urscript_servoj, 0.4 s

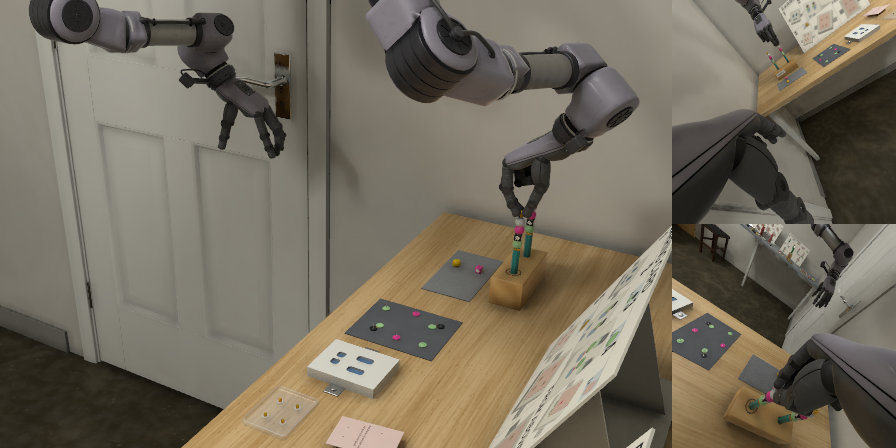R joints -7 43 90 79 -94 -106, 298 -437 168, 0 -1 -100, -27 96 -1, 0, tips 14 39 124, 21 54 125, 5 55 125, -12 42 58, -28 39 53. L joints -43 -6 126 32 -68 -73, 161 156 136, 0 -1 -100, -50 86 0, 96, tips 15 12 123, 26 -105 124, 5 -106 125, -16 -106 122, -40 -102 103. Torso joints 687. Base. Camera -699 -1166 699, 58 70 -42, 77 -64 1
servoj([-0.1184, 0.7590, 1.5697, 1.3703, -1.6366, -1.8586]) # right
rq_move(254) # right
set_thumb([0.014, 0.039, 0.124]) # right
set_index([0.021, 0.054, 0.125]) # right
set_middle([0.005, 0.055, 0.125]) # right
set_ring([-0.012, 0.042, 0.058]) # right
set_little([-0.028, 0.039, 0.053]) # right
servoj([-0.7553, -0.1003, 2.1908, 0.5499, -1.1829, -1.2675]) # left
rq_move(0) # left
set_thumb([0.015, 0.012, 0.123]) # left
set_index([0.026, -0.105, 0.124]) # left
set_middle([0.005, -0.106, 0.125]) # left
set_ring([-0.016, -0.106, 0.122]) # left
set_little([-0.040, -0.102, 0.103]) # left
set_torso([0.687])
set_base([0.000, 0.000, 0.0000])

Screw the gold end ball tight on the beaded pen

servoj([-0.5317, 0.9833, 1.8108, 1.4831, -0.7560, -1.0490]) # right
rq_move(255) # right
set_thumb([0.014, 0.047, 0.122]) # right
set_index([0.021, 0.051, 0.124]) # right
set_middle([0.005, 0.051, 0.123]) # right
set_little([-0.027, 0.040, 0.053]) # right
servoj([-0.7565, -0.0994, 2.1923, 0.5485, -1.1828, -1.2667]) # left
set_base([0.000, 0.000, -0.0001])
